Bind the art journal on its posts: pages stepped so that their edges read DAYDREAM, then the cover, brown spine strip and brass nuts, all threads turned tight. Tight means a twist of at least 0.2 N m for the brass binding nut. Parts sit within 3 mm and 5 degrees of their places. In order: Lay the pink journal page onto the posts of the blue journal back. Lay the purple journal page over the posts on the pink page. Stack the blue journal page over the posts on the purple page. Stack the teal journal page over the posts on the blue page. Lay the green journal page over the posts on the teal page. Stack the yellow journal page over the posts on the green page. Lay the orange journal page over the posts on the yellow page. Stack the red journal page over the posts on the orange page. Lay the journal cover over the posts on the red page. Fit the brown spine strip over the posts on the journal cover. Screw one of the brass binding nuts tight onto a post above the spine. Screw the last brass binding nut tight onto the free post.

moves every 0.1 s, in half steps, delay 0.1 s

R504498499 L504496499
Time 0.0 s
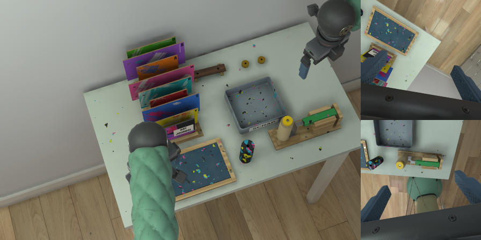C567 R582843437500600500579500561110e697816481 L475840358500600500420500439110e499760236

B501502498
B502509494
B504517488
B507525483
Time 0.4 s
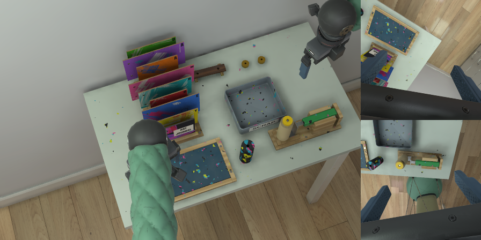C567 R582843437500600500581500559110e697816479 L473840361500600500419500441110e494760237

R496498497 B509533478
L496500497 B511540473
B513545468
B514549466
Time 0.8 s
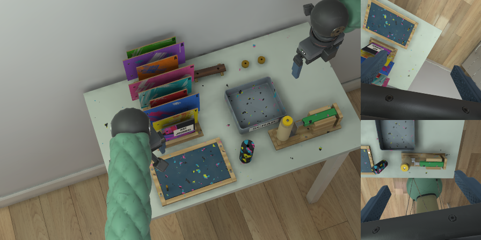C567 R577843436500600500585500553110e695816469 L462840369500600500415500447110e474760245

B515552464
B516555462
B516555462
B515551465
